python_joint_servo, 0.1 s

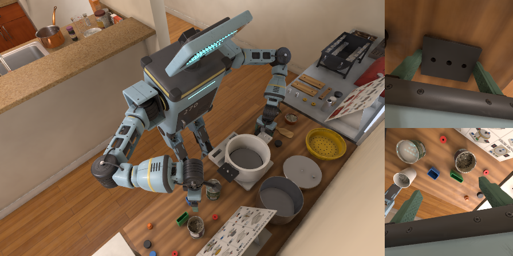R joints 113 62 -89 111 94 -95 4, 442 -317 310, 0 0 -100, 71 -70 0, 105. L joints 89 65 -117 115 60 -55 -21, 326 338 14, 0 -1 -100, -99 -12 0, 92. Torso joints 474. Base. Camera 737 -514 1209, -50 36 -79, 65 75 -7
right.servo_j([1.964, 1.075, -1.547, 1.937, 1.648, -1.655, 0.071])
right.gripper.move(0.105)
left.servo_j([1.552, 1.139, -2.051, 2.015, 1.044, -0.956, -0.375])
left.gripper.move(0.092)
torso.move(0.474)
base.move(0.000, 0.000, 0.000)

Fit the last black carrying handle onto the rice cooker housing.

left.servo_j([1.557, 1.144, -2.049, 2.022, 1.048, -0.963, -0.376])
left.gripper.move(0.082)
